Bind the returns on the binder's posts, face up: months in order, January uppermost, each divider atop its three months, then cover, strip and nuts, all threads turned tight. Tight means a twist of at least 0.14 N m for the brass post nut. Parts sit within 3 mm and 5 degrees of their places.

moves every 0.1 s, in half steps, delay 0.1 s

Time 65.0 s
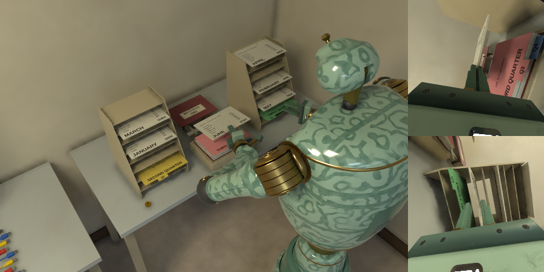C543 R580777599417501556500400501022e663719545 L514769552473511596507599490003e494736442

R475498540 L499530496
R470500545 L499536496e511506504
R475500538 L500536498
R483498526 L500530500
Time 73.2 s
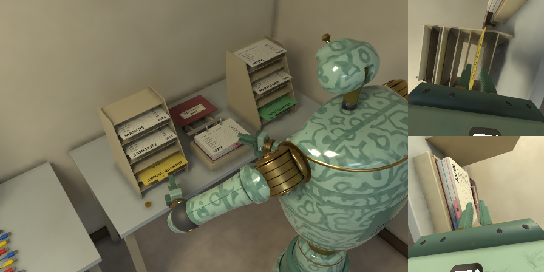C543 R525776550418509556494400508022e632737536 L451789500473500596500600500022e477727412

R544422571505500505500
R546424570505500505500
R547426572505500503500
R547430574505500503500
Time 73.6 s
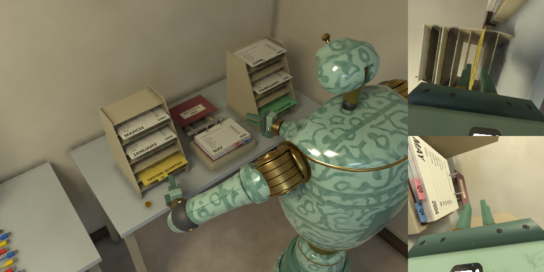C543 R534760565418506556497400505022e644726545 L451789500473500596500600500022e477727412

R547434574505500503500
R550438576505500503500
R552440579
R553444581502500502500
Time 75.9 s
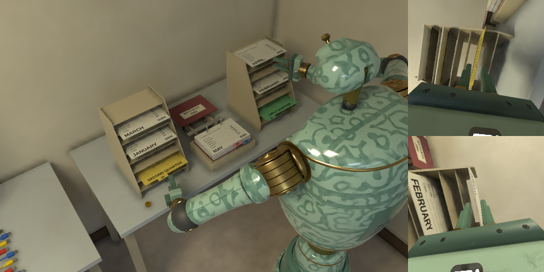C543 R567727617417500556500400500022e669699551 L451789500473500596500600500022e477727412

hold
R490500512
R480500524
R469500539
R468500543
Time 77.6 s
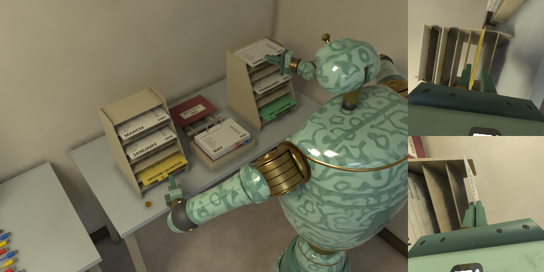C543 R559727627417500556500400500004e657701554 L451789500473500596500600500022e477727412

hold
R502498498
R508494488
R519488474
R537488448
R552492424
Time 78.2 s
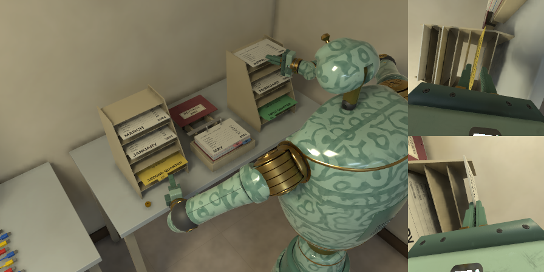C543 R561726625417500556499400500004e661701553 L451789500473500596500600500022e477727412

R562494410500500502500e583478467
R561494406
R552496402
R534496402
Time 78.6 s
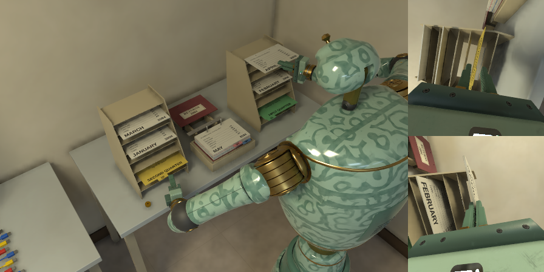C543 R573725608418500557500400500004e678697547 L451789500473500596500600500022e477727412

R487496411
R438498422
R409500432
R403500440
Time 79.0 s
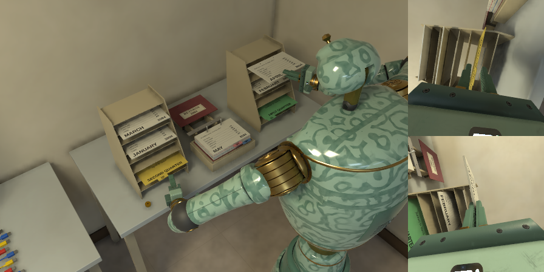C543 R574725591418500557500400500004e682696544 L451789500473500596500600500022e477727411

R405498441e419530534
R405498439
R405498439
R405500441
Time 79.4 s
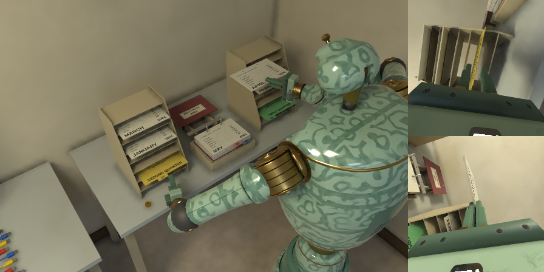C543 R552726577418500557500400500004e665703551 L451789500473500596500600500022e477727412

R405508441
R409520442500498500500
R416542447498498498500
R428564453495500497500
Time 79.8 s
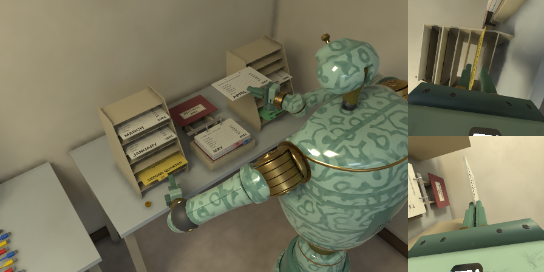C543 R532728565418501557500400500004e645712553 L451789500473500596500600500022e477727411

R443586460493500497500
R459598469493498495500
R469604476493498495500e455540468
R471602477493500495500e455538466
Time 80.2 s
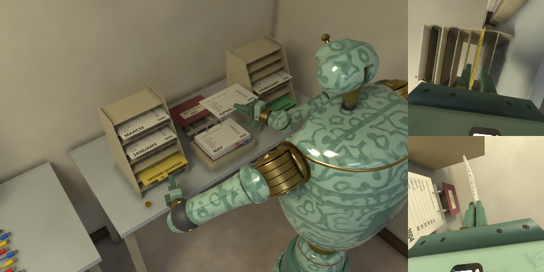C543 R519744557417505556497400505004e631723547 L451789500473500596500600500022e477727411

R476592480495500495500
R480576483495500495500
R488552490
R493532493498500498500
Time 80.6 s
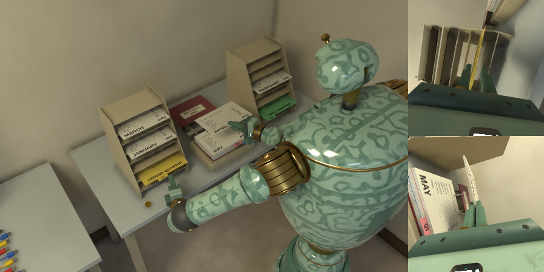C543 R513763553418510556494401508004e622730540 L451789500473500596500600500022e477727412

R497514496
hold
hold
hold
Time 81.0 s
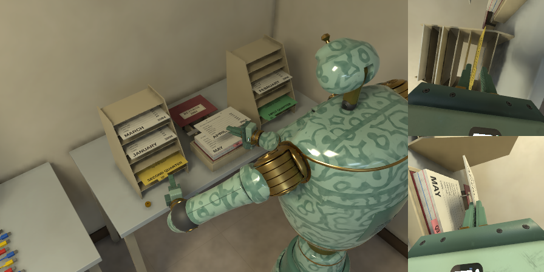C543 R512768552418511556493401510004e620732538 L451789500473500596500600500022e477727412

hold
hold
R502498502
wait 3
R498508500 L492500514
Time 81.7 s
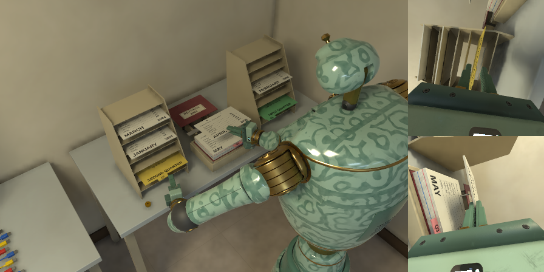C543 R512768552418511556493401510004e621731538 L451789500473500596500600500022e477727412

R498520498 L483500528
R498530498 L475498540
R498534498 L470498543
R500534498 L475498538
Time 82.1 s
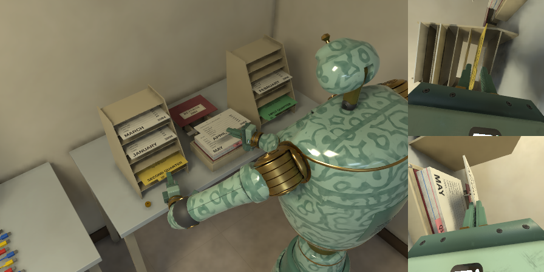C543 R512772552418511556493401510004e619733536 L448789505473500596500600500022e478728416

R502532500502502500500 L485498525
R502522500 L494500511
R500512498 L498500502
R500506500
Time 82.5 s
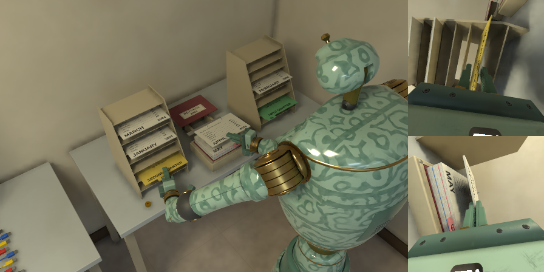C543 R511778552418511557493401509004e617735533 L444789511473500596500600500022e480730422

hold
hold
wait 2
R502508498 L500498500500500500478
R502516498
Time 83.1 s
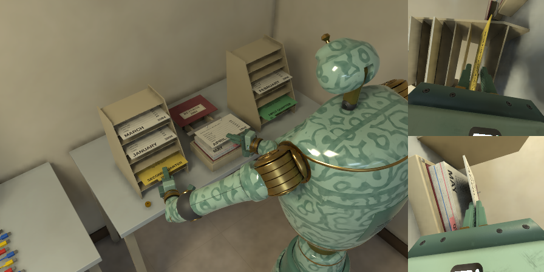C543 R511779552418511557493401509004e617736533 L444789511473500596500600500022e480730422

R500518498 L500494500
R500516500500500500510 L500490498
R502510500500500500509
L502496500
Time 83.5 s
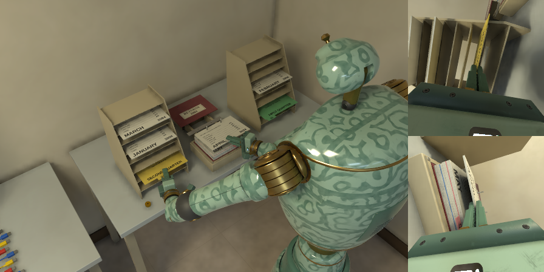C543 R511782552418511557493401509004e616737531 L443788511473500596500600500001e479729422

hold
R502498498 L502498498
R509498486 L509498484
R523496473 L520498468
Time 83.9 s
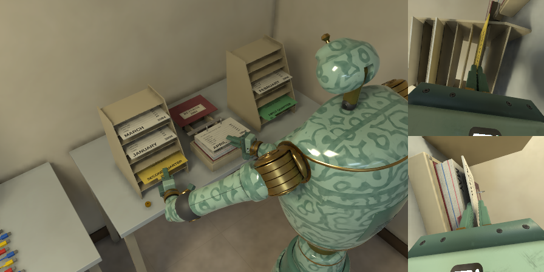C543 R511783552418511557493401509013e616737531 L444788511473500596500600500001e479729421

R546490466 L537498440e484486448
R566482473502500502510 L549496419e483480432
R574470512505500505500 L557496405e487482423
R574460555505500505500 L561498405e493484424
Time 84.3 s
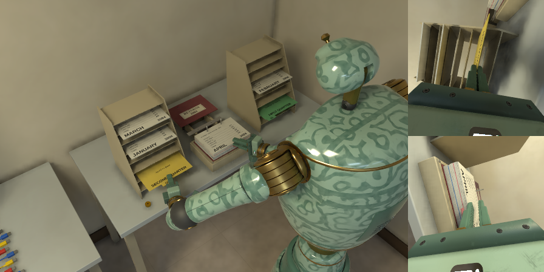C543 R520782547418511557493401509023e624738532 L450787500473500596500600500001e476726411

R575454579505498505500 L571496415e499488433
R575454581507498505500 L581494435e504494448
R575456581507500505500 L590490482e510506476
R573460581505500505500 L596486530e513520506
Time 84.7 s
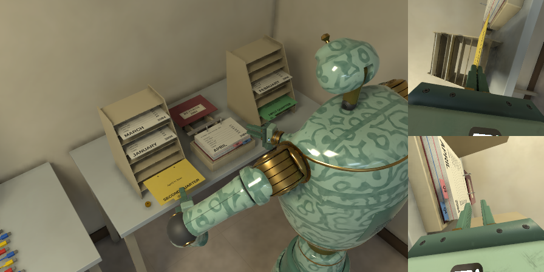C543 R536773560418506556496400505023e640730542 L465787483473501596500600499001e475723396

R573464583 L597484558e515528524
R576466585505500503500 L597484567e516534531
R576468585 L591482570e519536537
R574470585503500504500 L587478571e523534542
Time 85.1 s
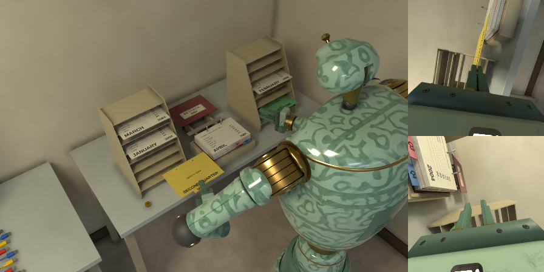C543 R551765577417502556498400502023e654720547 L485784492473500596500600500001e478728400

R574476585 L584474573e523532546
R571480584 L579470578498500500500e526530550
R564484575 L575468581498500498500e527528556
R553486563 L569468584e528524562
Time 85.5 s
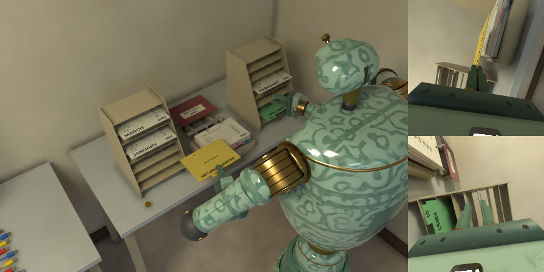C543 R566759595417500556500400501023e664711549 L502779508473500596500600500001e483735409

R537490544 L557470591497502496500
R524494528 L542470600493502495500
R511496512 L522474604491500496500
L506478603491500494500
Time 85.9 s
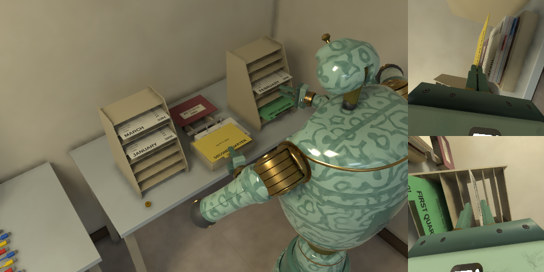C543 R574757605417500556500400501023e667708549 L513773525473502596502600498001e489739424

L498484592493500493500e512482573
L495486576493500495500
R500500498 L494490552495500497500
L494494532
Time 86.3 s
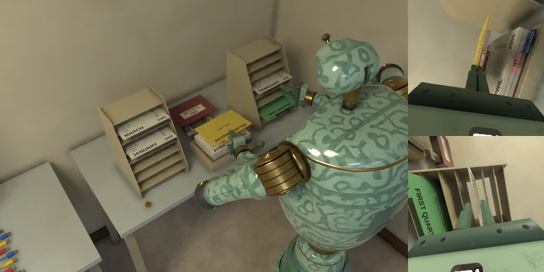C543 R575757606417500556500400501023e667708549 L514769547473509596506600492001e493737439

L496498513498500498500
hold
hold
hold
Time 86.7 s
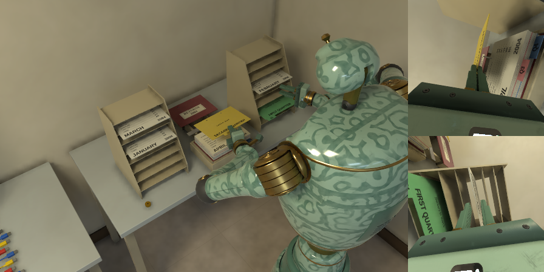C543 R575757606417500556500400500023e667708549 L514768552473511596507599490001e494736442

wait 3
R500498498 L500498500
hold
hold
R500500500
L500500498
L500510498
L497522496
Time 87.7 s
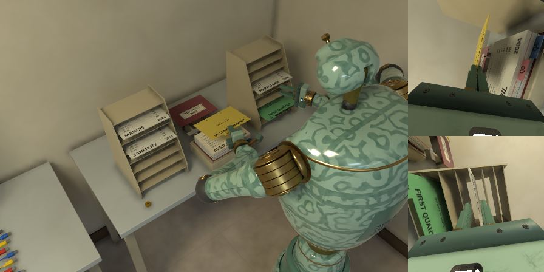C543 R575757606417500556500400500023e667708549 L514768552473511596507599490001e493736442

L499530496
L500534498
L500536498
L500532498
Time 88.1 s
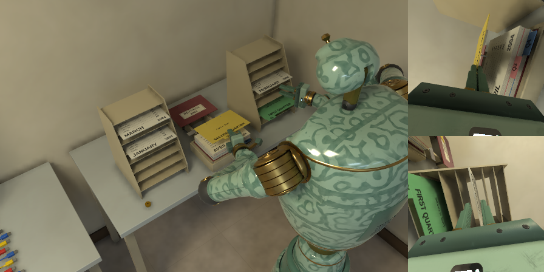C543 R575757606417500556500400500023e667708549 L513774552473511596507599490001e496738442

L500524498500502500500
L500514500
hold
hold
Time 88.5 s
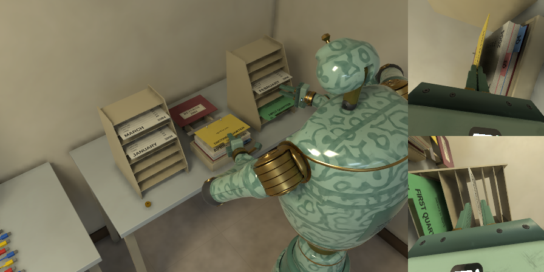C543 R575757606417500556500400500023e667708549 L513780551474511596507599490001e498739442

hold
L500506498
L500512498
L500514500
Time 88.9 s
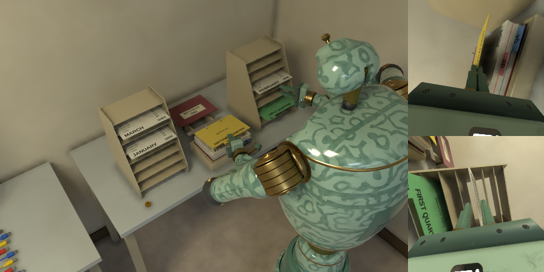C543 R575757606417500556500400500023e667708549 L513781551474511596507599490001e499739443

L500512500500500500511
hold
L500502498
hold
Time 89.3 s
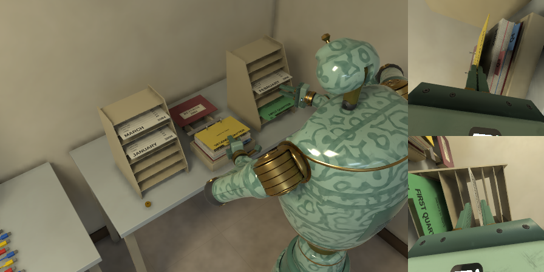C543 R575757606417500556500400500023e667708549 L513783551474511596507599490001e500740443

hold
hold
L502500498
L509500486e497500496
L519498470
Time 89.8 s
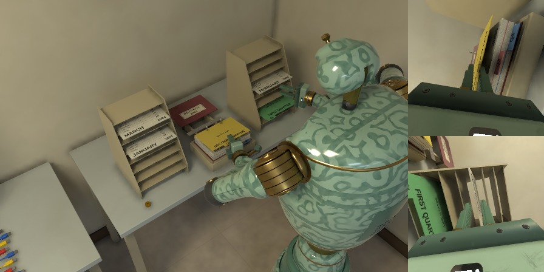C543 R575757606417500556500400500023e667708549 L513783551474511596507599490012e500740443

L517488450502498502500
L508476437
L469458447505500503500
L432440464507500503510e434464456
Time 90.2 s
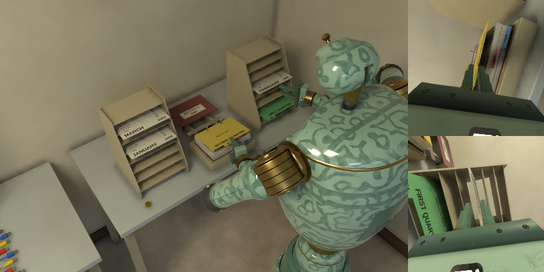C543 R575757606417500556500400500023e666708549 L516781542473511596507599491012e497741436

L409430475507500505500
L408430475507500505500
L408432475
L407434473507500503500
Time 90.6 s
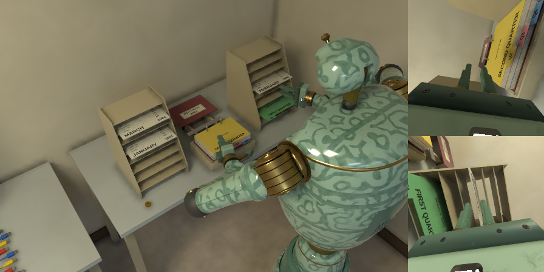C543 R575757606417500556500400500023e666708549 L502770536473507596504600494022e483733426

L405440474507500503500
L405442474505500505500e457444457
L403444472505500503500
L401450473
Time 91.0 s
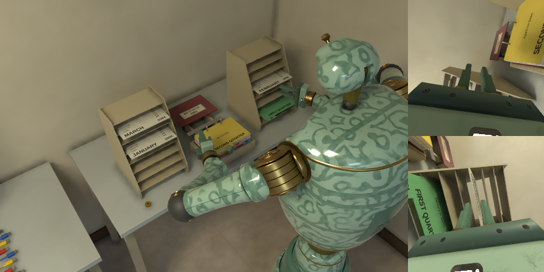C543 R575757606417500556500400500023e667708549 L480755530473503596502600498022e473721416

L397454471502500502500
L399458471503500504500
L398462469
L400466471
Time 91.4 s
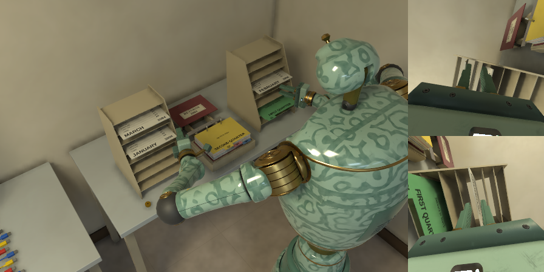C543 R575757606417500556500400500023e667708549 L459746523473500596500600500022e468712407

L409472473e490468482
L426478478e492474489
L448484486
L470492492
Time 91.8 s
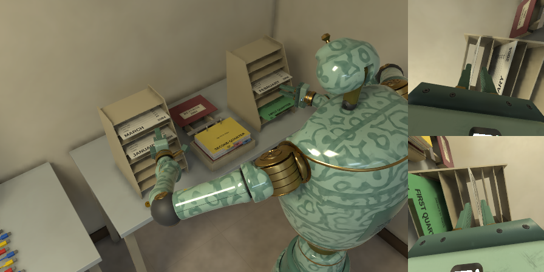C543 R575757606417500556500400500023e667708549 L441740518473500596500600500022e466705402

L485496495
hold
hold
hold
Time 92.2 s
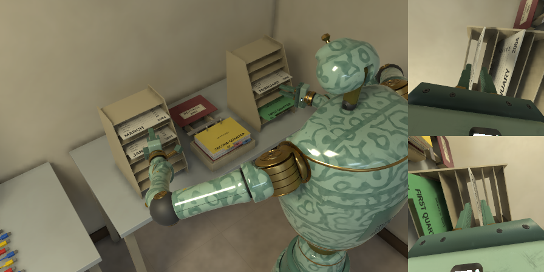C543 R575757606417500556500400500023e667708549 L436739516473500596500600500022e466704402

L492498512
L483498526
L473498540502500500500
L470500545
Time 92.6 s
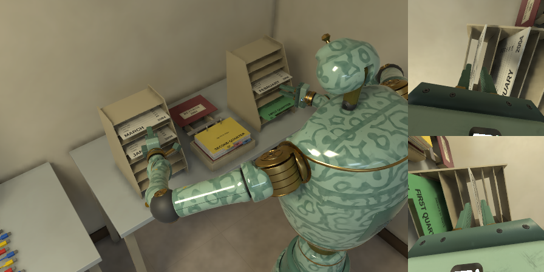C543 R575757606417500556500400500023e667708549 L434739520473500596500600500022e466705405

L475500538
L482498524
L492498510
L498498502
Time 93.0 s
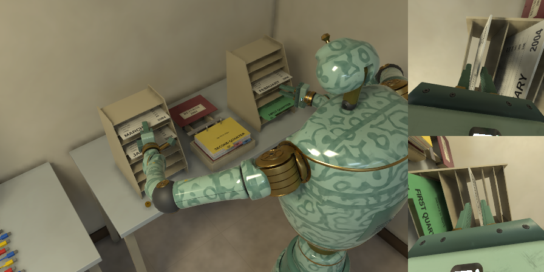C543 R575757606417500556500400501023e667708549 L429739527473500596500600501022e466706413

hold
L502500500500500500478
hold
hold
hold
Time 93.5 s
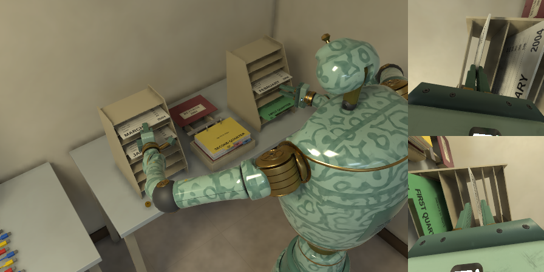C543 R575757606417500556500400500023e667708549 L429739527473500596500600500004e466706414

L502496498
L508492488
L517488474
L536490446
